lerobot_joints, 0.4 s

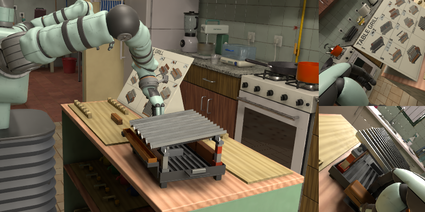R joints 111 64 -116 109 -129 112 -59, 457 -315 962, 0 -1 -100, -11 -99 1, 15, tips 13 26 104, 18 53 105, 4 53 105. L joints 50 85 -18 99 120 -90 28, 509 370 1117, 0 -1 -100, -90 44 0, 40, tips 13 -13 104, 18 -65 105, 3 -66 105. Torso joints 249. Base. Camera -73 -1350 1340, 44 86 -27, 89 -45 4
{"right_j1.pos": 110.5, "right_j2.pos": 64.3, "right_j3.pos": -115.8, "right_j4.pos": 108.8, "right_j5.pos": -128.8, "right_j6.pos": 112.5, "right_j7.pos": -59.1, "right_grip.pos": 18, "right_thumb_x.pos": 13.0, "right_thumb_y.pos": 25.7, "right_thumb_z.pos": 104.1, "right_index_x.pos": 17.5, "right_index_y.pos": 52.8, "right_index_z.pos": 104.8, "right_middle_x.pos": 4.2, "right_middle_y.pos": 53.2, "right_middle_z.pos": 105.3, "left_j1.pos": 50.4, "left_j2.pos": 84.6, "left_j3.pos": -17.6, "left_j4.pos": 98.7, "left_j5.pos": 120.2, "left_j6.pos": -90.3, "left_j7.pos": 27.9, "left_grip.pos": 49, "left_thumb_x.pos": 12.9, "left_thumb_y.pos": -13.1, "left_thumb_z.pos": 104.3, "left_index_x.pos": 17.8, "left_index_y.pos": -65.4, "left_index_z.pos": 105.2, "left_middle_x.pos": 3.2, "left_middle_y.pos": -65.6, "left_middle_z.pos": 105.0, "t1.pos": 249.0, "forward.pos": 0.0, "left.pos": 0.0, "turn_left.pos": 0.0}

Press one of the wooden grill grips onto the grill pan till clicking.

{"right_j1.pos": 109.3, "right_j2.pos": 62.2, "right_j3.pos": -115.9, "right_j4.pos": 106.1, "right_j5.pos": -127.9, "right_j6.pos": 113.4, "right_j7.pos": -58.3, "right_grip.pos": 1, "right_thumb_x.pos": 17.3, "right_thumb_y.pos": 52.9, "right_thumb_z.pos": 91.9, "right_index_x.pos": 17.1, "right_index_y.pos": 35.7, "right_index_z.pos": 97.9, "right_middle_x.pos": 4.3, "right_middle_y.pos": 42.1, "right_middle_z.pos": 100.5, "left_j1.pos": 50.4, "left_j2.pos": 84.7, "left_j3.pos": -17.6, "left_j4.pos": 98.8, "left_j5.pos": 120.2, "left_j6.pos": -90.2, "left_j7.pos": 27.9, "left_grip.pos": 49, "left_thumb_x.pos": 13.0, "left_thumb_y.pos": -12.9, "left_thumb_z.pos": 104.2, "left_index_x.pos": 17.7, "left_index_y.pos": -65.4, "left_index_z.pos": 105.1, "left_middle_x.pos": 3.3, "left_middle_y.pos": -65.6, "left_middle_z.pos": 105.0, "t1.pos": 249.0, "forward.pos": 0.0, "left.pos": 0.0, "turn_left.pos": 0.0}
